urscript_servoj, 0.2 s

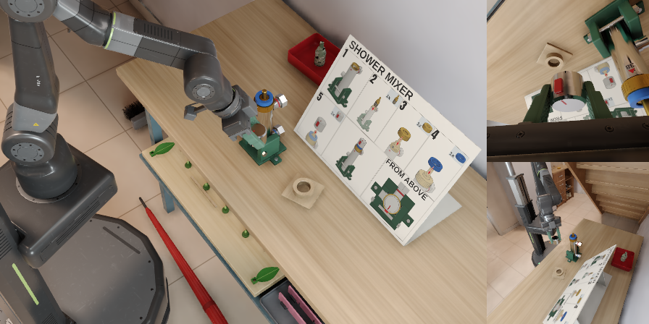R joints 49 21 95 0 34 0, 351 -441 187, 33 -39 -86, 76 65 0, 43. Torso joints 401. Camera -406 -968 1368, 47 35 -81, 60 -80 0
servoj([0.8606, 0.3663, 1.6553, -0.0069, 0.5852, 0.0054])
rq_move(156)
set_torso([0.401])

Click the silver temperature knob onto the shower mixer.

servoj([0.7892, 0.3292, 1.5705, 0.0002, 0.7078, -0.0063])
rq_move(180)
